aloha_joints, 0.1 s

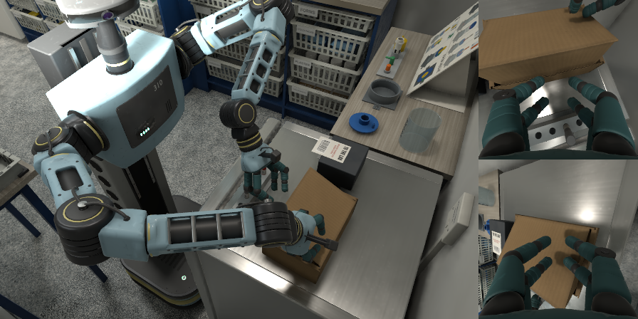R joints 106 31 -109 73 -55 55 -62, 613 -73 133, 21 51 -84, 13 -86 -49, 19, tips 19 -18 131, 19 18 131, -19 16 131, -19 -18 131. L joints 123 23 -119 119 -106 54 -3, 474 5 112, 53 -19 -83, -29 -96 4, 34, tips 18 22 131, 19 -28 131, -19 -23 131, -19 23 131. Torso joints 646. Base. Camera 701 -459 855, -37 53 -76, 85 52 -5
[2.149, 0.409, -2.068, 2.084, -1.855, 0.949, -0.046, 0.30, 0.018, 0.022, 0.131, 0.019, -0.028, 0.131, -0.019, -0.023, 0.131, -0.019, 0.023, 0.131, 1.847, 0.538, -1.907, 1.275, -0.962, 0.963, -1.087, 0.17, 0.019, -0.018, 0.131, 0.019, 0.018, 0.131, -0.019, 0.016, 0.131, -0.019, -0.018, 0.131, 0.646, 0.000, 0.000, 0.000]

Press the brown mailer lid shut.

[2.139, 0.600, -2.065, 2.219, -2.017, 0.967, 0.372, 0.27, 0.018, 0.023, 0.131, 0.019, -0.024, 0.131, -0.019, -0.024, 0.131, -0.019, 0.023, 0.131, 1.847, 0.547, -1.921, 1.302, -0.981, 0.937, -1.066, 0.17, 0.019, -0.018, 0.131, 0.019, 0.018, 0.131, -0.019, 0.029, 0.134, -0.019, -0.017, 0.130, 0.646, 0.000, 0.000, 0.000]
